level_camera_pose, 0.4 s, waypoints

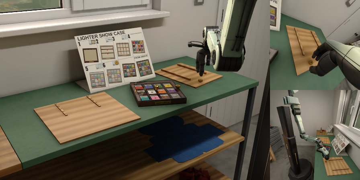R 356 550 1527, 0 100 -1, 10 1 99, 33, tips 19 30 149, 31 82 150, 8 83 149, -13 48 80. Base. Camera 629, 0 40 92, 100 -1 0
R589637632500600499510501599033t500500500i500500500m500500500r500500500 B500500500

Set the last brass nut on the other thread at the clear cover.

R594643637500600500490500600033
